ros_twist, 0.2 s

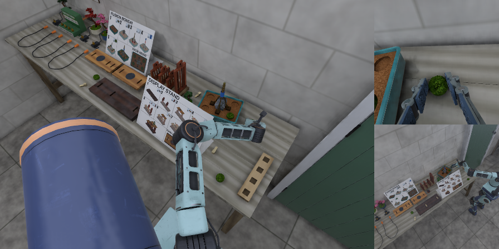R 762 125 34, 70 25 -67, 33 -94 0, 40. Base. Camera -15 -9 1026, 45 35 -82, 60 -80 -1

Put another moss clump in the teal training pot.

twist: {linear: {x: 0.000, y: 0.000, z: 0.045}, angular: {x: 0.00, y: 0.00, z: 0.00}}
gripper: {position: 0.031}
cmd_vel: {linear: {x: 0.000, y: 0.000}, angular: {z: 0.00}}
